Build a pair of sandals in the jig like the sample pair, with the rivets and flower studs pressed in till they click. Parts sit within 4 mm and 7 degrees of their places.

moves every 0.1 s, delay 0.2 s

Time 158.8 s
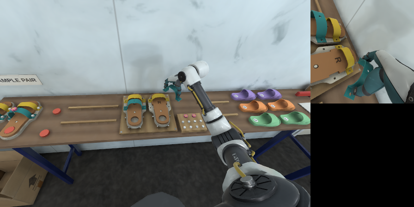C545 R529619394504599510428496569078t516501625i524595626m506595625r490542556l478542551e570605306 E470540

R489493489501481499500
R488493489501481499500
R488493489502481499500
R488493489502482498500
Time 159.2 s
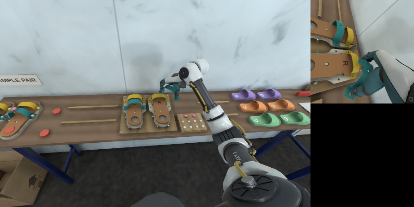C545 R524617390502599513412496547078t516501625i524595626m506595625r490542556l478542551e570603307 E470540

R488492488501482498500
R488492488501481499500
R489493489501481499500
R490495490501482499500
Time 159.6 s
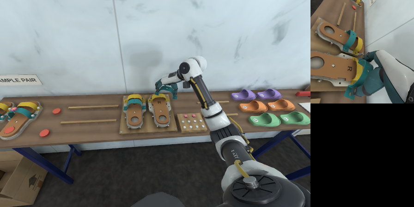C545 R519614386500599516402497518078t516501625i524595626m506595625r490542556l478542551e568602310 E470540

R489496490502482498500
R490501490502483498500
R493509493501487499500
R495517495500492500500
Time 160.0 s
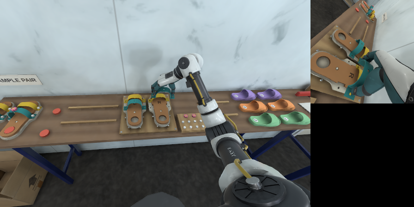C545 R515615382498598518400500493079t516501625i524595626m506595625r490542556l478542551e563602312 E470540

R498524496
R499526497t502515500i499491501r499501500
R499524498
R499516499
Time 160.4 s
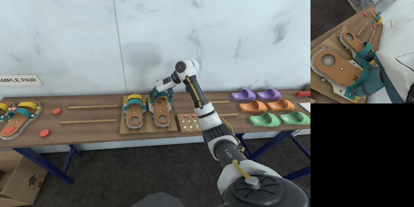C545 R514625381497598518401499488079t516501625i524595626m506595625r490543556l478542551e562606309 E470540

R500507499
hold
hold
R498499498501499500500t499514500i499492501m500493499
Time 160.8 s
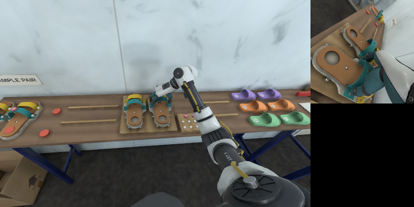C545 R514628381497598518401499489079t517501624i524595626m506595625r489543556l478542551e561608308 E470540

R497501498502498499500t499512501i499494501m500495500
R498503498t499510501
R499503498501499500500t500509501i500495501m500496500
R500502497t500508501
R500500496499500500500m500497500
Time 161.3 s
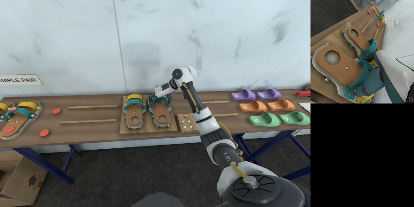C545 R513630381498598519401500487079t516501625i523595626m506595625r489543556l478542551e561609307 E470540

R500500498495500499500t500508500i500496500r500500501
R499500502491500499500l501500501
R499500504489500499500t500507500r500499501
R499500503489500498500l501499501
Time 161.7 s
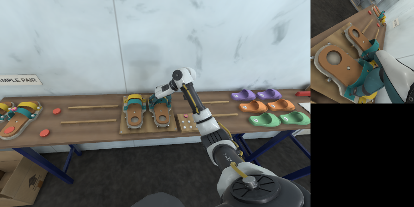C545 R513631381498599515401500486079t516500625i524595626m506595625r490543557l478542551e558608309 E470540

R499501501493500498500r500499501
R499502500
R500501499
hold
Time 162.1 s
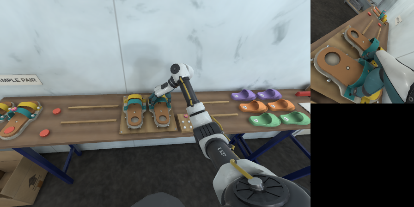C545 R513632382500600502401500486080t516500624i524595625m506595625r490542558l479541552e553605313 E470540

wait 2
Rt500503500i500498500m500499500
Rt500501500i499500500m500499500
Rt500498500i500502500m500502500
Rt500496500i500504500m500504500
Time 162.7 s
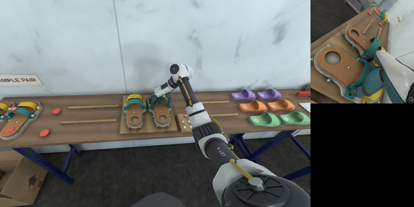C545 R513633382500600502401500487081t516499624i523596625m506596625r490542558l479541553e553605313 E470540

Rt500491500i500507500m500509500r500500502l500500502
Ri500505500m500506500r500498503l500499504
Rt500496500m500503500r500497504
Rr500498504l500500503
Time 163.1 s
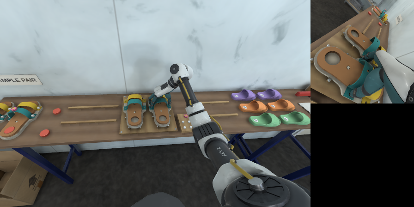C545 R513633382500600502401500487096t516491624i523603625m506603625r490541560l478540554e553605313 E470540

Rr500500502l500500502
Rr500500502
Rr500500502l501500501
Rr500500502l501500501
R499499498
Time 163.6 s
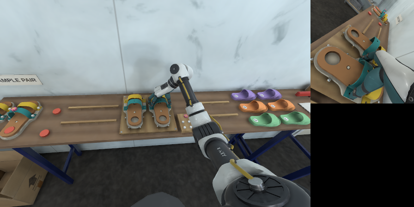C545 R513633382500600502401500487096t516491624i523602625m506603625r490539565l479540558e553605313 E470540

R499497498t499500500r500501501l500499501
R500487499r500501501
R499476499
R496465497
R491462494t500506500i500494500m500494500
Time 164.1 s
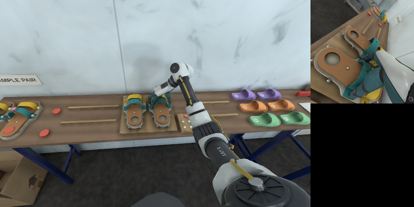C545 R513627382500600502401500487096t515491624i523602625m506603625r490540566l478539559e553604314 E470540

R483467489t500512500i500488500m500488500
R473478485499501500500t500512500i500488500m500488500
R463490480t500511500i500489500m500488500
R457497476t500511500i500489500m500488500
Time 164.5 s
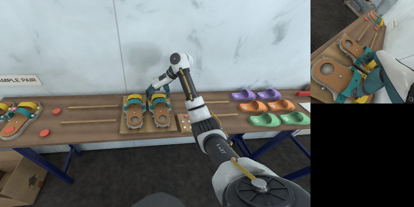C545 R505616378500600502401500487073t515503624i523590625m506591625r490540566l478539559e549603316 E470540

R453502474500501500500t500505500i500498500m500498500r500500499
R454504474t500504500i500497500m500497500r501500500
R460508477499501500500t500501500m500499500r501500500
R469512483t500505500i500496500m500495500r500500498l501500499
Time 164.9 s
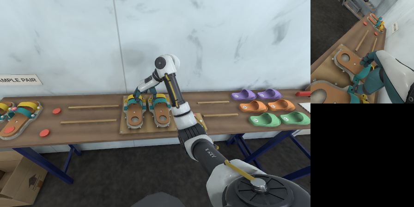C545 R488617369500600502401500488060t515510624i523585626m506585625r490540566l478539559e535610311 E470540

R481515490t500501500i501500500m500499500r499500500l501500500
R492515495t500506500i500497500m500497500r499500499l500500499
R498509498t500500499i500499500m500499500r500500501l500500501
Rt500499500r500500501
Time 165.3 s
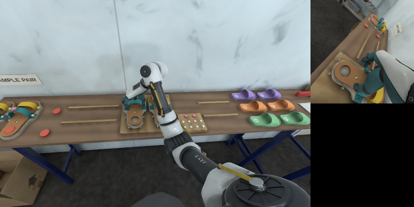C545 R479623364500600501401500489054t515513625i524582626m506582625r490540565l479539559e527614306 E470540

Rt500498500
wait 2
B500502499
B502509498
B503518496
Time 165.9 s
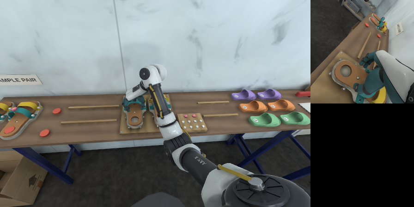C545 R479624364500600501401500489053t515513624i524581626m506581625r490540566l479539560e526614305 E470540

B505529494
B507538491
B509546489
B510553488
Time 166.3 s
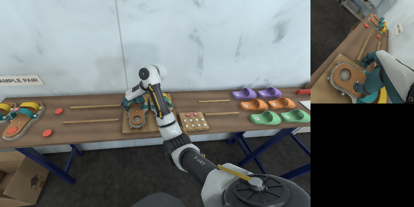C545 R478624364500600501401500489053t515513624i524581626m506581625r490540566l479539560e525614305 E470540

R500499499 B510558487
B511563486
B512565485
B513568484
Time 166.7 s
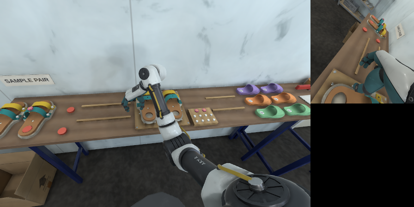C545 R479624364500600501401500489053t515513624i524581626m506581625r490540566l479539560e523614304 E470540

B513568484
B512566485
R501498499 B512564486
B511561486
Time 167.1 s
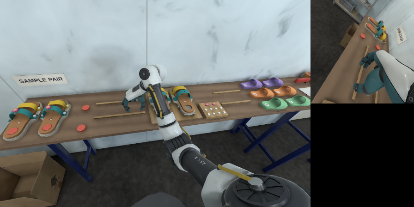C545 R479624364500600501401500489053t515513624i524581626m506581625r490540566l479539560e527614305 E470540

B510556487
B509548489
B508541490
B506532492
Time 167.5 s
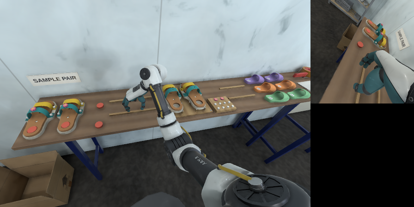C545 R480624364500600501401500489053t515513624i524581626m506581625r490540566l479539560e526614305 E470540

B504523495
B502513497
hold
hold
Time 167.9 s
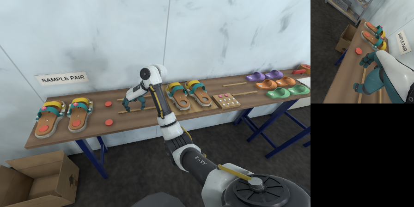C545 R480624364500600501401500489053t515513624i524581626m506581625r490540566l479539560e528614305 E470540

hold
hold
hold
hold
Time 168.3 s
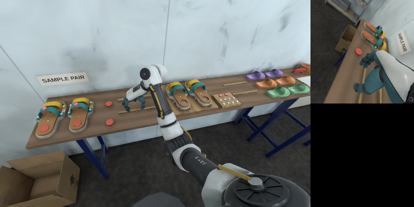C545 R479624364500600501401500489053t515513624i524581626m506581625r490540566l479539560e526614305 E470540

hold
hold
R496493498
R488490496
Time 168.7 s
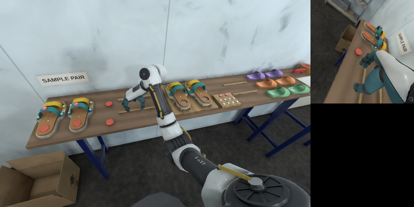C545 R479624364500600501401500489053t515513624i524581626m506581625r490540566l479539560e527614305 E470540

R472498493500501500500
R458511489
R448518487500501500500
R446520487500501500500
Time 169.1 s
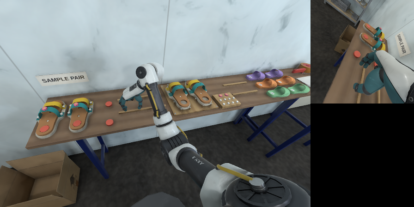C545 R469624362500600500401500490053t515513624i524581626m506581625r490540566l479539560e516614302 E470540

R449520487500501500500
R454519488500501500500
R468518492
R484517495
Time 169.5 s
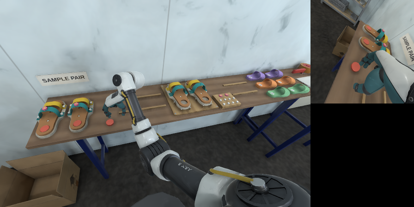C545 R451632358500600500400500491053t515513624i524581626m506581625r490540566l479539560e500612295 E470540

R495511498
hold
R500498499
R500497498500501500500
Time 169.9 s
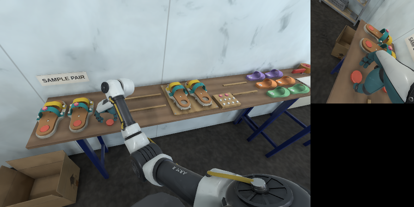C545 R444639357500600500400500491053t515513624i524581626m506581625r490540566l479539560e498612293 E470540

hold
hold
R501505500
R502510501
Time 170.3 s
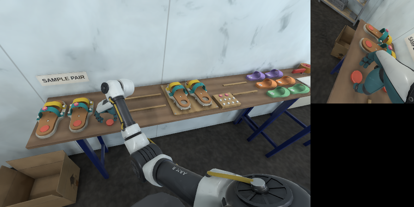C545 R444638356500600500400500492053t515513624i524581626m506581625r490540566l479539560e498612292 E470540

R501512501
R500510500
R500506499
hold
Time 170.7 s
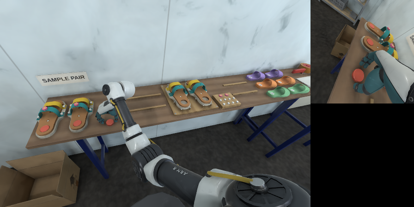C545 R444643357500600499400500492053t515513624i524581626m506581625r490540566l479539560e499613292 E470540

hold
Rt500506500i500494500m500494500
Rt500512500i500488500m500488500
Rt500512500i500488500m500488500
Rt500511500i500487500m500488500
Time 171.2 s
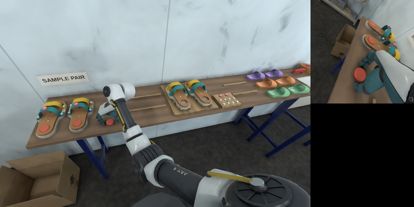C545 R445644357500600500400500492048t515515624i524578626m506578625r490540566l479539560e499613292 E470540

Rt500503500i500494500m500499500
Rt500503499i500498499m500498499
Rt501508498i499498499m500498498r500500498l500500498
Rt501512497i499496498m500495498r500500497l501500497
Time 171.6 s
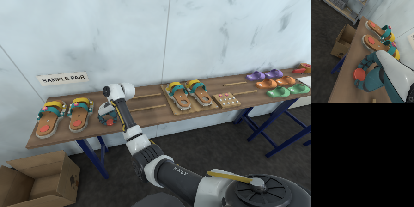C545 R445644357500600500400500492032t515521625i524568626m506570626r490540566l479539560e499613292 E470540

hold
Rt501512497i499493498m500493498r500500497l501501497
Rr500500497
Rt501511498l500500498
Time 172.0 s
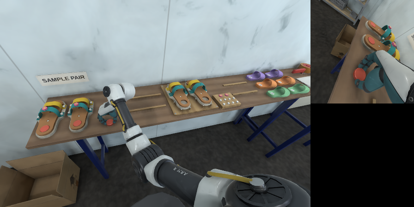C545 R445644357500600500400500492030t515524624i524569625m506569625r490540563l479539556e499613292 E470540

Rr500500497l500500498
hold
R500493499r500501497l500501498
R500483499
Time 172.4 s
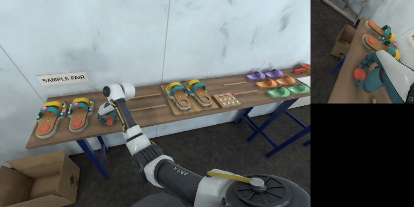C545 R445644357500600500400500492030t515523624i523568625m506568625r490540560l479540554e499613292 E470540

R505478501501501501500
R516480504500504501500r500501498l500501498
R531486508500508500500
R543490513500512500500
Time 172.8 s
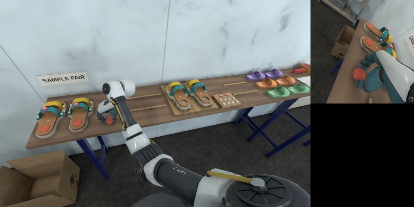C545 R448637358499600500400499495030t515523624i523568625m506568625r490541557l478541552e501613293 E470540

R550493516500513500500r499502499
R552493517500514500500
R553493516500514499500
R553494516499514499500
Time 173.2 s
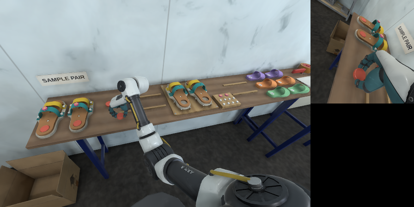C545 R467634365499600500401499513030t515523624i523568625m506568625r490543556l478541551e516618297 E470540

R553494517500514500500
R552493517500514500500
R552493516500514500500
R552493516500514500500
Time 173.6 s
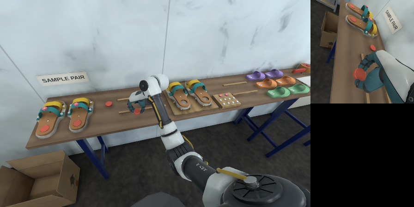C545 R486633371499600500405499530030t515523624i523568625m506568625r490543556l478541551e538619300 E470540

R553494516500514500500
R553494516500514500500
R553494517500514499500
R552493517500514499500
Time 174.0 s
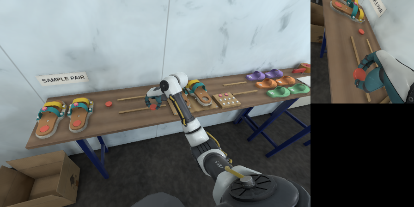C545 R508631378499600500413499549030t515523624i523568625m506568625r490543556l478541551e561614301 E470540

R552493516500514500500
R553493516501514500500
R550494515501513500500t500512497i500494499
R547495515500513500500
